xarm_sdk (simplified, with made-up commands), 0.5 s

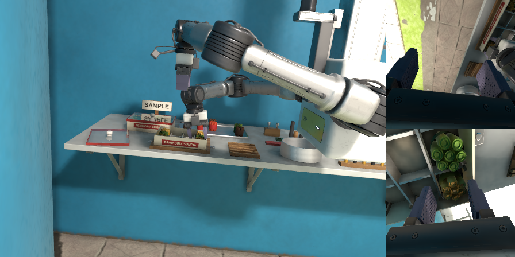R 449 -257 60, -21 0 -98, -98 1 21, 51. L 513 -71 286, 0 0 -100, 0 -100 0, 94. Base. Camera 443 997 407, 2 -97 -24, -100 -4 8
right.set_servo_cartesian([448.6, -256.9, 60.0, 168.1, -0.3, -90.5])
right.set_gripper_position(465)
left.set_servo_cartesian([513.1, -70.8, 286.2, 180.0, 0.0, 0.0])
left.set_gripper_position(850)
base.move(0.0, 0.0, 0.0)

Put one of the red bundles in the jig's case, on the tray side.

right.set_servo_cartesian([436.1, -256.9, 71.1, 168.1, -0.3, -90.5])
left.set_servo_cartesian([512.9, -71.0, 286.4, 180.0, 0.0, 0.0])
base.move(-0.1, 0.0, 0.0)
